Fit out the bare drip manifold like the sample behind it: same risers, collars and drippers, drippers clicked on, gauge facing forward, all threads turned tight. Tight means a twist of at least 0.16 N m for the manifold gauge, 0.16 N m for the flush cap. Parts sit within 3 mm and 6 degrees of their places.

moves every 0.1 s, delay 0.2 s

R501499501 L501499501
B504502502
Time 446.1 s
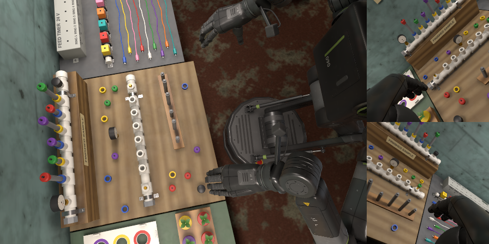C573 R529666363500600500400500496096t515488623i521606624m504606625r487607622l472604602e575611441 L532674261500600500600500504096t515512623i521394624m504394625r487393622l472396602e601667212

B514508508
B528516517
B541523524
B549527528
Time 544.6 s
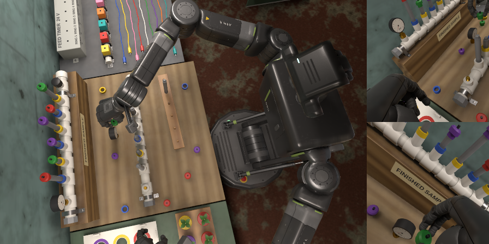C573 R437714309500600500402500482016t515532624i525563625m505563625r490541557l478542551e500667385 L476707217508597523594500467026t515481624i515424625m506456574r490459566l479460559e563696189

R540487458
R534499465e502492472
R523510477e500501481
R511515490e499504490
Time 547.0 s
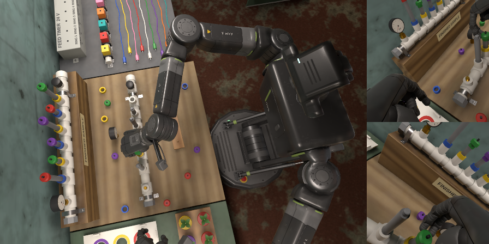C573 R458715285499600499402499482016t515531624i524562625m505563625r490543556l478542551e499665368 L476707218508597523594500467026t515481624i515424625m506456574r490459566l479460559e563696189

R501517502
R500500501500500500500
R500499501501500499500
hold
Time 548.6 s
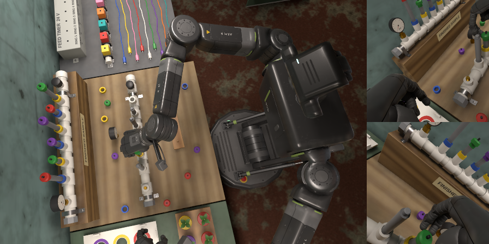C573 R458715285500600500402500482023t515528624i524565625m505566625r490543556l478542551e499665368 L476707217508597523594500467026t515481624i515424625m506456574r490459566l479460559e563696189

Ri500503500r500499506l500499503
Rr500499505l501497504
Rr500500504l501498503
R501499502r500500502l501499503
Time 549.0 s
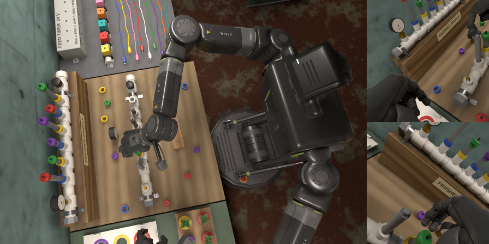C573 R458715285500600500402500482037t515521624i524573625m506572625r490541561l478540555e499665368 L476707217508597523594500467026t515481624i515424625m506456574r490459566l479460559e563696189

Rr500500502
hold
Rl500500501
Rr500500501
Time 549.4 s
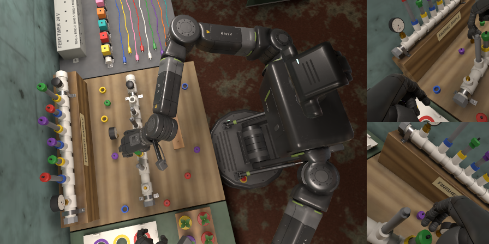C573 R458715285500600500402500482037t515521624i524572625m506573625r490541565l479539559e499665368 L476707217508597523594500467026t515481624i515424625m506456574r490459566l479460559e563696189

R501492501
R500479501l500501501
R494471501500501500500t500498500i500502500m500502500
R482473501500503500500
R467486501500506499500e502498483
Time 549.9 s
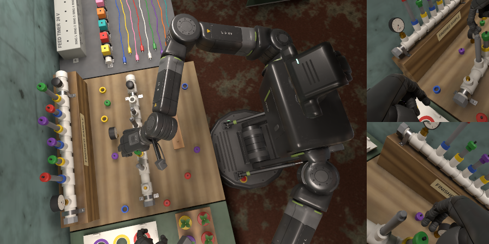C573 R458711285500600499402500482037t515521624i524572625m506573625r490541566l479539560e499664368 L476707217508597523594500467026t515481624i515424625m506456574r490459566l479460559e563696189

R454503500500509500500e501506475
R450521500500510500500
R454536500500511501500
R464547500500511501500
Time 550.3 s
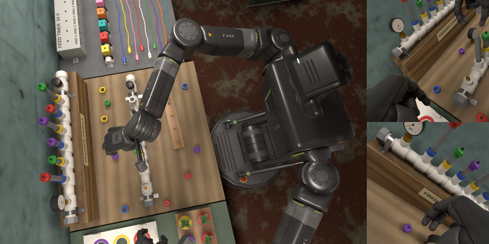C573 R445708285501600500400501490040t515519624i524574625m506574625r490541566l479539560e500662363 L476707217508597523594500467026t515481624i515424625m506456574r490459566l479460559e563696189

R476554500500510501500
R488552501500508501500
R496542501499505501500
R499527501499503501500e500513494
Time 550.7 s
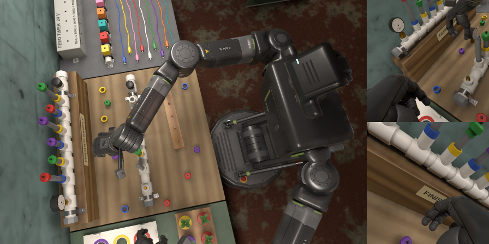C573 R431728284501600500400501505040t515519624i524574625m506574625r490541566l479539560e499676351 L476707217508597523594500467026t515481624i515424625m506456574r490459566l479460559e563696189

R501512501
hold
hold
hold
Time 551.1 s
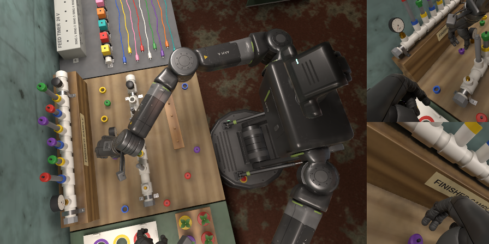C573 R431735284500600499400500508040t515519624i524574625m506574625r490541566l479539560e499679350 L476707217508597523594500467026t515481624i515424625m506456574r490459566l479460559e563696189

R500509501t500503500i500498500m500498500
R500517501t501505499i499499500m500499500l500500499
R501520501t501516497i499493499m500493498r500500498l500500498
R501512501t500504500i500497500m500496500r500499500l501500500
Rt500501501i500497501m500497501
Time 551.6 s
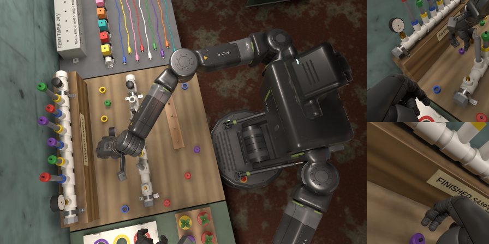C573 R431738284500600500400500507037t515521624i524573625m506573625r490541566l479539560e499681350 L476707217508597523594500467026t515481624i515424625m506456574r490459566l479460559e563696189

R501501502t499499502i500498501m500498502r500500501l500500501
Ri500496501m500496501
Rt500504500i500494500m500495500
Rt500505500i500494500m500494500
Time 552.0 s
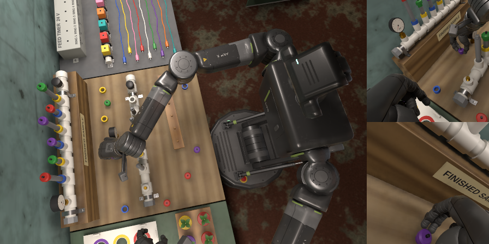C573 R431742284500600499400500507026t515527625i523568626m506568626r490540566l479539560e499683350 L476707217508597523594500467026t515481624i515424625m506456574r490459566l479460559e563696189

Rt500501500i500493500m500494500
Rt501509497i499495498m500496498
R501493501t503523492i498489496m500491495r500500497l500500498
R502484501500499500500t505536484i498485493m499486492l501500497
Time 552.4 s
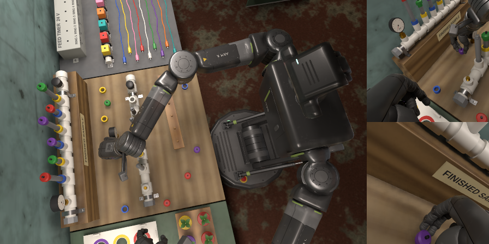C573 R431742285500600499400500508020t515528625i524564626m506564626r490540566l478539560e499683350 L476707217508597523594500467026t515481624i515424625m506456574r490459566l479460559e563696189

R504470503500497500500t504536483i498482493m499484492r500500497
R510460507500494500500t504535484i497482493r500500497l501501497
R516454511500492500500m500483492r500500497e498472525
R524454515500491500500t504533485r500500497l500500498e499469533
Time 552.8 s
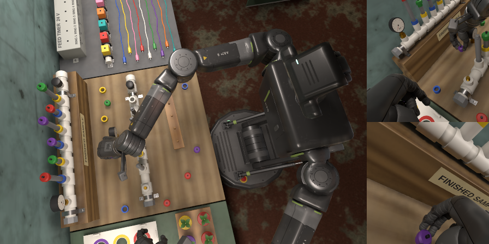C573 R431737285500600500400500506016t515532624i525563625m505563625r490540563l479539557e499680351 L476707217508597523594500467026t515481624i515424625m506456574r490459566l479460559e563696189

R530459519500490500500r500500497l500500498
R535465521500490499500
R537469523500490499500i497482493r500501497l500501498
R537473522500491499500
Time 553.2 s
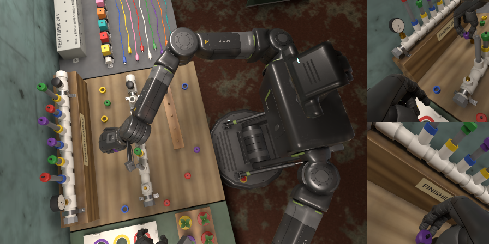C573 R439720289499600500400499495016t515532624i524563625m505563625r490540560l479540554e498669364 L476707217508597523594500467026t515481624i515424625m506456574r490459566l479460559e563696189

R531482519500494500500
R522493513500496500500r499501499l500501498
R513502508e502497510
R506503504
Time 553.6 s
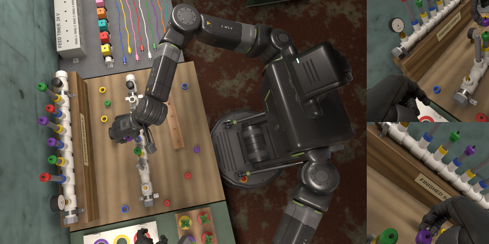C573 R452710297499600499401499483016t515532624i525562625m505563625r491541557l479541552e500663379 L476707218508597523594500467026t515481624i515424625m506456574r490459566l479460559e563696189

R502500502500500499500r500502499
hold
R501499501
hold
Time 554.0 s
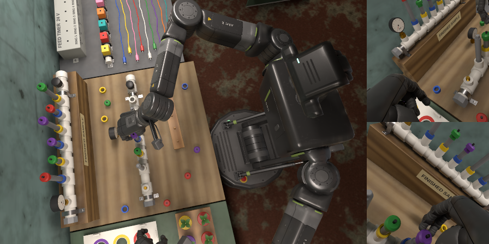C573 R456711299500600500402500482016t515532624i525562625m505563625r490543556l478542551e500663381 L476707217508597523594500467026t515481624i515424625m506456574r490459566l479460559e563696189

hold
R501499501
R501500501
R501502501
R501504501
R501505501
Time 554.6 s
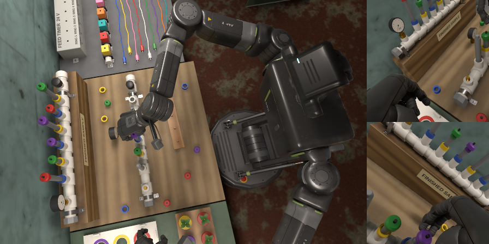C573 R456711299500600500402500482016t515532624i525563625m505563625r490543556l478542551e500663381 L476707217508597523594500467026t515481624i515424625m506456574r490459566l479460559e563696189

R501505501
R501506501
R501506501
R501506501
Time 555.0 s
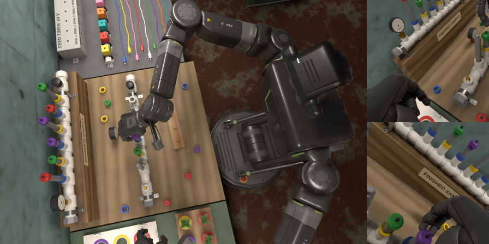C573 R456714299500600500402500482016t515532624i525563625m505563625r490543556l478542551e500664381 L476707217508597523594500467026t515481624i515424625m506456574r490459566l479460559e563696189

R501505501
R501506501i495481493
R501509501
R500511502
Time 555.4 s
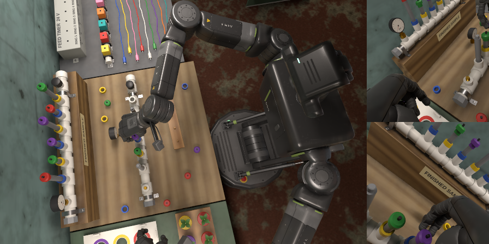C573 R456715299500600499402499482016t515532624i525563625m505563625r490543556l478542551e499665381 L476707217508597523594500467026t515481624i515424625m506456574r490459566l479460559e563696189

R501513502
R501515502
R501517502t504534484i498482493
R500499501500500500500
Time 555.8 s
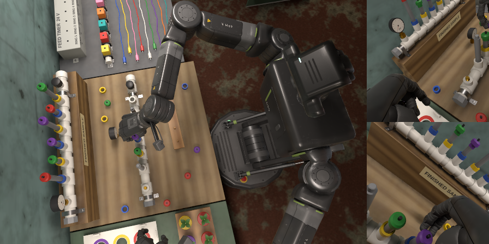C573 R456716298499600499402499482016t515532624i523563625m505563624r490543556l478542551e499666381 L476707218508597523594500467026t515481624i515424625m506456574r490459566l479460559e563696189

R500499502501500499500
hold
hold
hold
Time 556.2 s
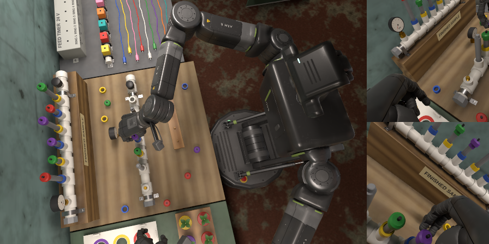C573 R455715299499600499402499482016t516531624i524563625m505563625r490543556l478542551e499666381 L476707217508597523594500467026t515481624i515424625m506456574r490459566l479460559e562696189

hold
hold
R501500501t503528488i497486495m500487494 L491507505
R501499501t501511497i499494499m500495498 L480516510
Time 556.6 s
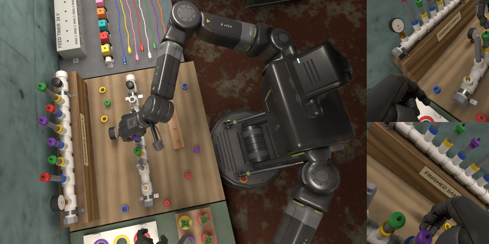C573 R456715299500600499402499482016t516531624i524563625m505563625r490543556l478542551e499666381 L476707217508597523594500467026t515481624i515424625m506456574r490459566l479460559e563696189

Rt500499500i500501500m500501500 L467527517501500499500
Rt500499500i500501500m500501500 L460531521502500499500
Rt500499500i500502500m500502500 L456535523502500500500
Rt500499500i500502500m500502500 L455536523502500500500
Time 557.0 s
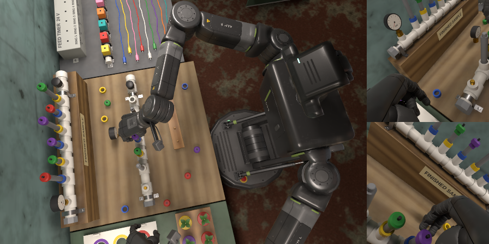C573 R456715299500600499402499482020t516529624i525564625m505564625r490543556l478542551e499666381 L467714221509597524594500467026t515482624i515424625m506456574r490459566l479460559e558698192

Rt500495500i500505500m500505500r500499501l500500501 L456536522
Rt500491500i499507500m501508500r500498504l500498504 L459535521502500500500
Rt500493500i499505500m501506500l501497504 L469532516
R501497501m501502500r500499506l500499504 L482526510
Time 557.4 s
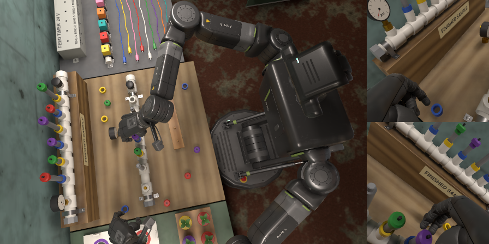C573 R456715299500600500402500482030t516524624i525569625m505570625r490542557l478541552e499665381 L448730231510596527594500467026t515482624i515424625m506456574r490459566l479460559e541703206

R502488501l500500502 L493515504
R503477501t500498500i500503500m500502500r500500504l500500502
R509471504498499499500t500497500m500503500 L501499500
R518474508497497498500i500503500r500500502l501500502 L501499501
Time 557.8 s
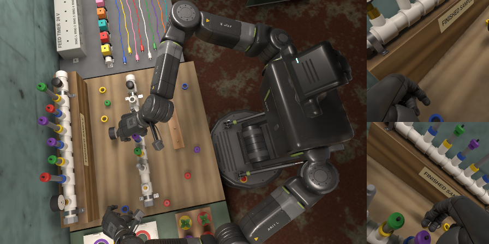C573 R456712299500600499402499481037t515521624i524572625m506572625r490541563l478540556e500664381 L443737233510595528594500467026t515482624i515424625m506456574r490459566l479460559e537705211

R531486514495494498500e506496527
R541500519494493498500r500499501l500500502e508500536
R544513526493492497500r500499501
R541518531492491497500
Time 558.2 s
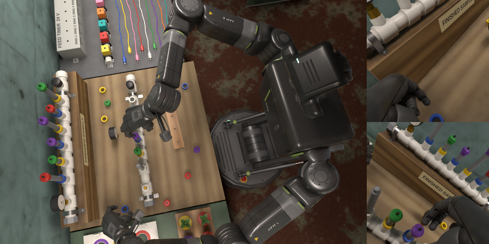C573 R464706302501600495403500477042t515518624i524575625m506575625r490541565l479540558e501662387 L443737233510596528594500467026t515482624i515424625m506456574r490459566l479460559e537705211

R534521539491490497500l501500501
R528521545491490497500
R521520549493492497500
R516518547494493497500
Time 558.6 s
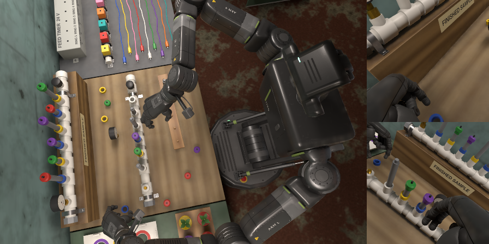C573 R478712313506599485406500465042t515518624i524575625m506575625r490540566l479539559e506667406 L443737233510596528594500467026t515482624i515424625m506456574r490459566l479460559e537704212

R511514538496495498500
R507510528
R504505515499499499500
hold
